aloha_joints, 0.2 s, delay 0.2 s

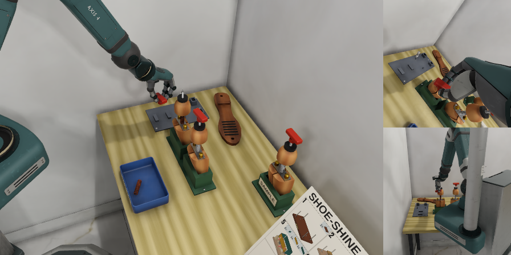R joints 24 25 126 -8 2, 520 -183 1019, 1 2 -100, 91 -42 0, 16, tips 14 30 124, 21 61 125, 4 61 126. Torso joints 743. Base. Camera -188 -633 1687, 65 31 -69, 46 -89 4
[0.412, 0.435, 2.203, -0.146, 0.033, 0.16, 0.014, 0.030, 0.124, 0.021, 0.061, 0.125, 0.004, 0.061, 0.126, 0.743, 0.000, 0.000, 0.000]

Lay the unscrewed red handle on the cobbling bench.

[0.364, 0.701, 2.256, -0.466, 0.037, 0.01, 0.014, 0.040, 0.121, 0.021, 0.055, 0.123, 0.004, 0.057, 0.123, 0.743, 0.000, 0.000, 0.000]
